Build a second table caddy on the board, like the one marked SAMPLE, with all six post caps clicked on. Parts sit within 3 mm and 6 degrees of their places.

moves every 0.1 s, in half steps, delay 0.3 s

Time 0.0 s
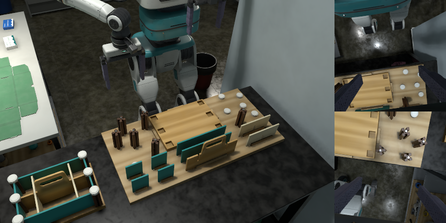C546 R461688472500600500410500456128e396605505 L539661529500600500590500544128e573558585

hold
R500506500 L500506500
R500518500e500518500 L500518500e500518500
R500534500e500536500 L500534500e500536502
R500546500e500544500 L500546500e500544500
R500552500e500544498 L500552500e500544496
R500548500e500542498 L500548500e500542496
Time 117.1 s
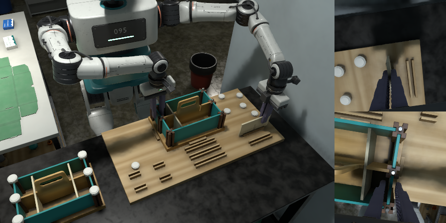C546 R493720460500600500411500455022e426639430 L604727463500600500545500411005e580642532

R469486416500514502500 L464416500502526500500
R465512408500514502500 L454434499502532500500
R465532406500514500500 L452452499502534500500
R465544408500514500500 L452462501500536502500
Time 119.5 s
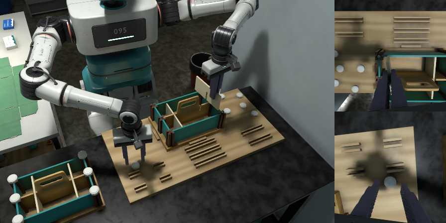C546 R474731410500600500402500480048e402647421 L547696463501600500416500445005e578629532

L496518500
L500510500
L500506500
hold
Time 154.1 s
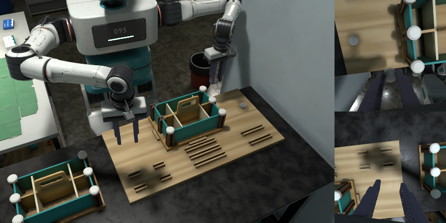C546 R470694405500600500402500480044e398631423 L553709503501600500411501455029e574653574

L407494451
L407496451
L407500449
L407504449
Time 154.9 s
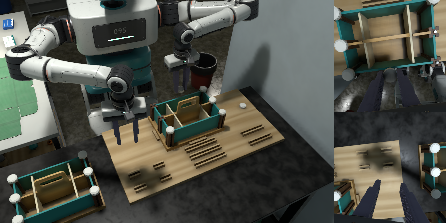C546 R470694405500600500402500480044e398631423 L513706482501600501411502455029e576632521

L438516465
L460516477
L478514488
L492510494
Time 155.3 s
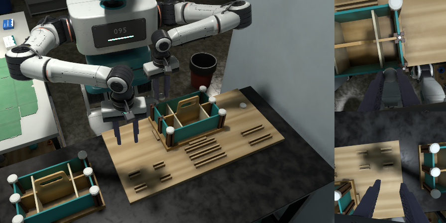C546 R470694405500600500402500480044e398631423 L495708473501600501411501455029e564628498

L498508498
hold
hold
hold
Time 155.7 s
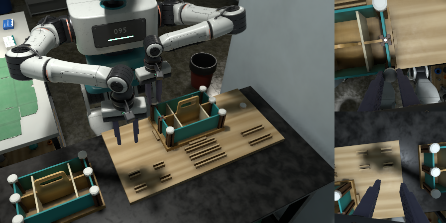C546 R470694405500600500402500480044e398631423 L489711469500600500411500455029e559629491

hold
L500504500
L500506500
L500508500
L500510500
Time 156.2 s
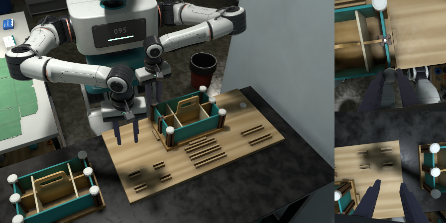C546 R470694405500600500402500480044e398631423 L489711469500600500411500455029e559629491

L500510500
L500510500
L500510500
L500510500
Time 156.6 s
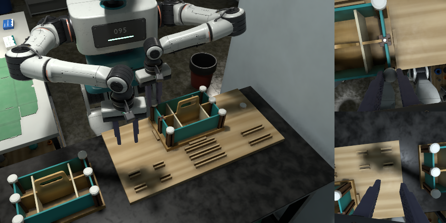C546 R470694405500600500402500480044e398631423 L489713469500600500411500455029e559630491

L500512500
L500516500
L502520500
L502522500
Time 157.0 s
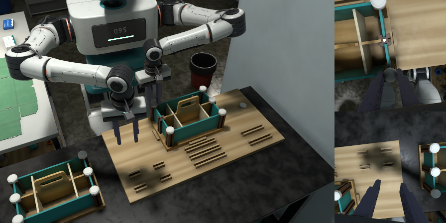C546 R470694405500600500402500480044e398631423 L489714469500600500411500455029e559631490

hold
L502520502
hold
hold
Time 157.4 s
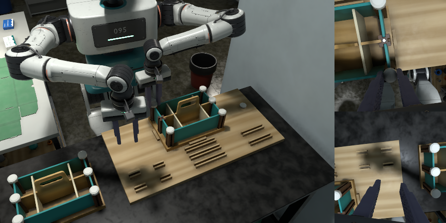C546 R470694405500600500402500480044e398631423 L489715469500600500411500455029e559631490

L502514502
L500508502
L500504502
L500500502500500500518
L500498500
hold
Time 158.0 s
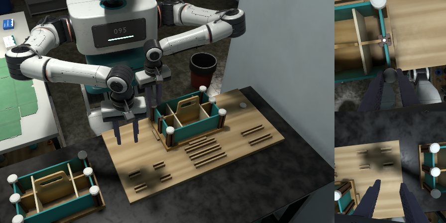C546 R470694405500600500402500480044e398631423 L489715469500600500411500455029e559631490

hold
hold
hold
L502498500
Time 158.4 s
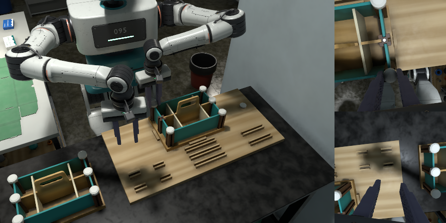C546 R470694405500600500402500480044e398631423 L489715469500600500411500455029e559631490

L506488502500502500500
L516476504500506500500
L542468513500514500500
L570466521500520500500
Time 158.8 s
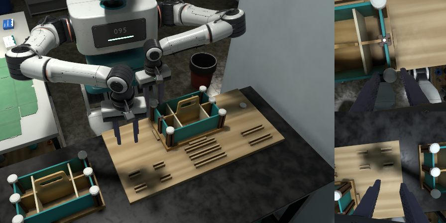C546 R470694405500600500402500480044e398631423 L489715469500600500411500455047e559631491

L590472525500524500500
L598482527502528500500e557512605
L600492527502530500500e548518611
L600498527502530498500
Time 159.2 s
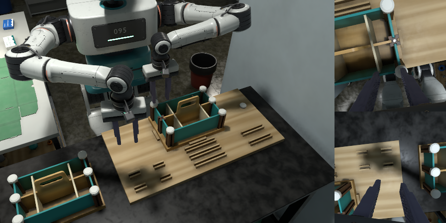C546 R470694405500600500402500480044e398631423 L498708472500600499407500464047e567630501

L602502527500530498500
L602504527500530498500
L602508527500530498500
L602510527500530498500
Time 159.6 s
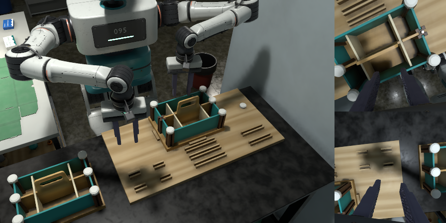C546 R470694405500600500402500480044e398631423 L520706478499600500401499485047e578634525

L602514527502530498500
L602518525502530498500
L600522525500528498500
L600524527500528498500
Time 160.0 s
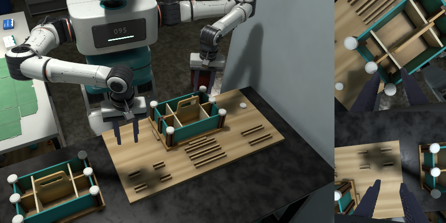C546 R470694405500600500402500480044e398631423 L542707483499600499400499508047e581643548

L598528527500530498500
L596534525500528498500
L594542523500526498500
L586548523500526498500
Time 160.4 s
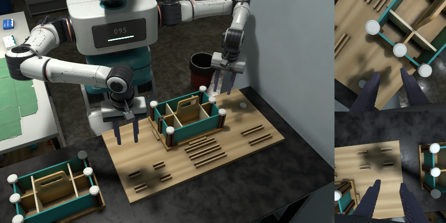C546 R470694405500600500402500480044e398631423 L564711489499600500405499530047e579649563

L568554517500522498500
L550556513500514498500
L528544506500508498500
L510530502
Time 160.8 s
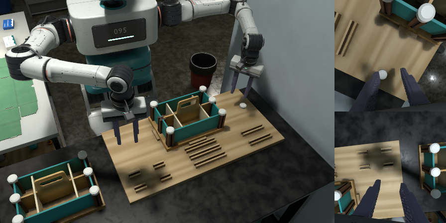C546 R470694405500600500402500480044e398631423 L584720495499600500413499549047e577651569

L502516498
L500508498
hold
hold
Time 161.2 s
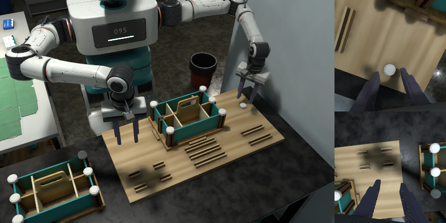C546 R470694405500600500402500480044e398631423 L591730496499600500417499555047e577651569

L500500500
hold
L500502500
L500512500
L502522500
L502530500
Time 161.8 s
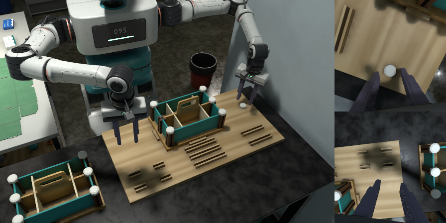C546 R470694405500600500402500480044e398631423 L591731496500600500416500555047e577651569

L500532500
L498526500
L500516500
L500506500
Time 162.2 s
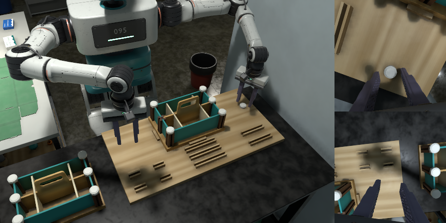C546 R470694405500600500402500480044e398631423 L592736496500600500416500555047e577651568

hold
L500500500
L500500500500500500460
L500500500500500500460
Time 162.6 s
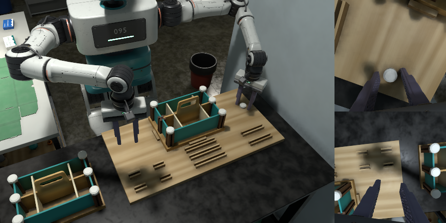C546 R470694405500600500402500480044e398631423 L591740496500600500416500555047e577651567

L500500500500500500460
hold
L500500500500500500460
L500500500500500500490
L500498500500500500490
L500486500500500500490
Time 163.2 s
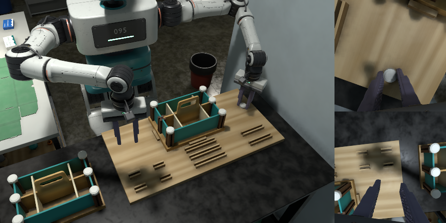C546 R470694405500600500402500480044e398631423 L591740496500600500416500555029e577651567

L500470498
L492444496
L482424492
L464418484500500500500
L450420475
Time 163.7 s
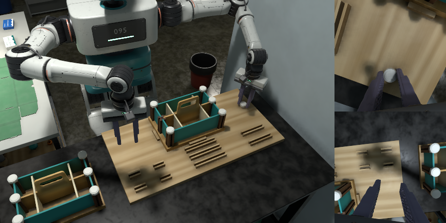C546 R470694405500600500402500480044e398631423 L591736496500600500416500555029e577651568

L438426469
L430434467
L425442463
L421450461
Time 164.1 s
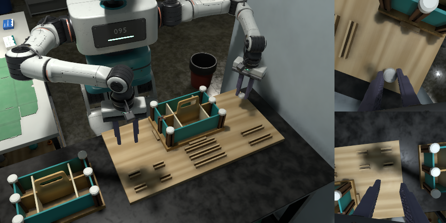C546 R470694405500600500402500480044e398631423 L584719493500600499416501555029e577650568

L419454461
L417458461e509472438
L415464459
L413468457
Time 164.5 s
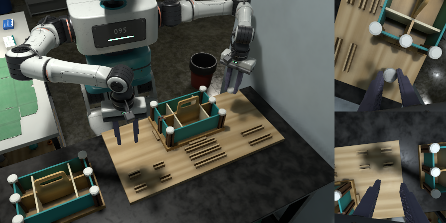C546 R470694405500600500402500480044e398631423 L568706485500600500416501555029e580648559

L411472457
L411476457
L411480455e485466414
L411486455
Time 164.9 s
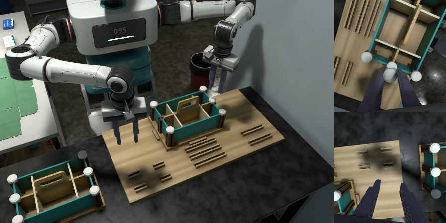C546 R470694405500600500402500480044e398631423 L549697476501600500416501555029e581641543

L409492455
L407500455
L409510457
L413520457e453486417
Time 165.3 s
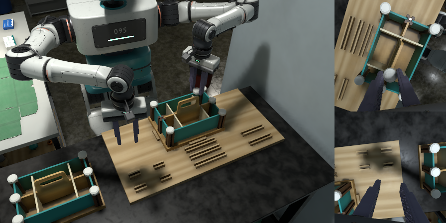C546 R470694405500600500402500480044e398631423 L529693467501600500416500555029e577634523

L421538461
L432554467
L456560477
L478558488
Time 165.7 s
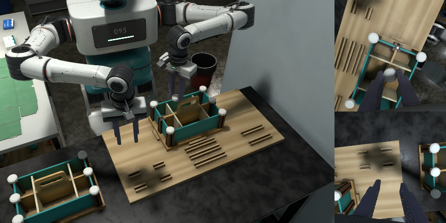C546 R470694405500600500402500480044e398631423 L508695457500600501416500555029e568631502

L492544496
L500528500
L502516500
L502508500
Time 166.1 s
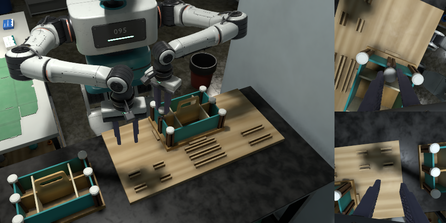C546 R470694405500600500402500480044e398631423 L498707452500600500416500555029e561635492

hold
hold
L500500500
L500502500
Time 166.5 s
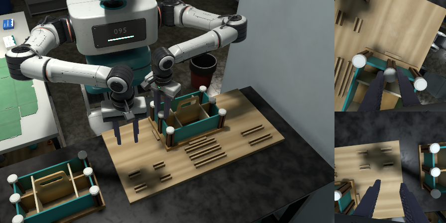C546 R470694405500600500402500480044e398631423 L498711452500600500417500555029e562637492

L500506500
L500508500
L500508500
L498510500
L498510500
L500510500
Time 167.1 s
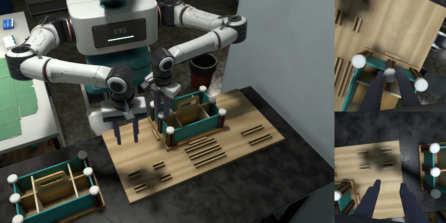C546 R470694405500600500402500480044e398631423 L498712452500600500416500555029e562638491

L500508500
L500510500
L502514500
L502518500
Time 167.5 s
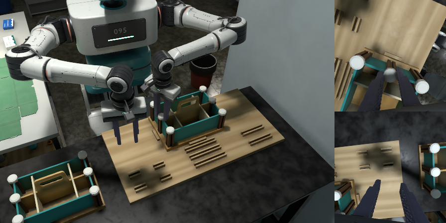C546 R470694405500600500402500480044e398631423 L498714452500600500417500555029e561639491

L502522502
hold
L502520502
hold
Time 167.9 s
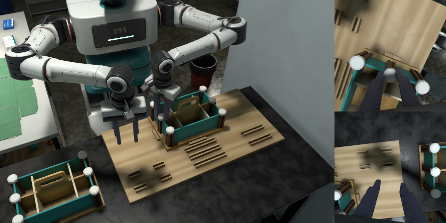C546 R470694405500600500402500480044e398631423 L498715452500600499417500555029e562639491

hold
L502514502
L502510502
L502504502
L500500502502500498518
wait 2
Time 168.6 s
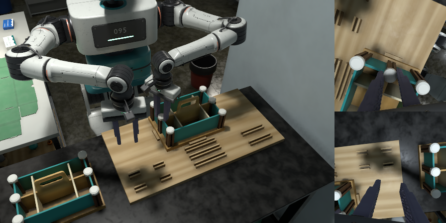C546 R470694405500600500402500480044e398631423 L498715452500600499416500555029e562639491

hold
L500496500
R492500496 L500484500
R482500492 L500468500
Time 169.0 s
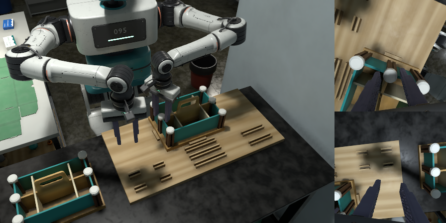C546 R470694405500600500402500480044e398631423 L498715452500600500416500555047e561639491

R472498486 L500442498
R466496482 L500418500e498456510
R472498486 L500404500e494446512
R482500492 L500400500
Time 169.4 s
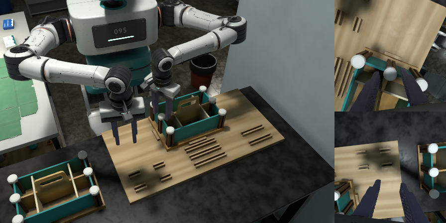C546 R468694404500600500402500480044e396631423 L498711452500600500417500555047e561637491

R492502496 L498410500
R498504498 L498424500
L498448500
L498470498
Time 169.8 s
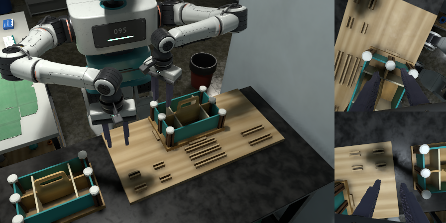C546 R463694401500600500402500480044e391631423 L498691452500600500416501555047e560627493

hold
L500500500
hold
hold
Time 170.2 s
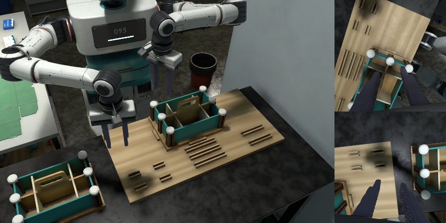C546 R462694401500600500402500480044e391631423 L497679452500600500416500555047e558622494

hold
hold
hold
hold
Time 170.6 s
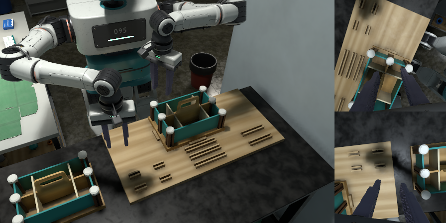C546 R462694401500600500402500480044e391631423 L497679452501600500417500555047e558622494

hold
hold
hold
hold
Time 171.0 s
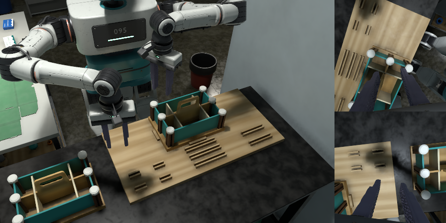C546 R462694401500600500402500480044e391631423 L497679452501600500416500555047e558622494

hold
hold
hold
hold
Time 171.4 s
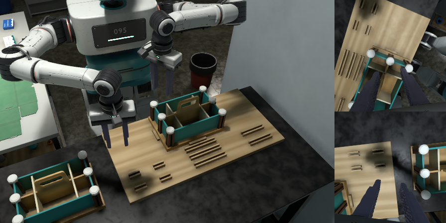C546 R462694401500600500402500480044e391631423 L497679452501600500416500555047e558622494

done
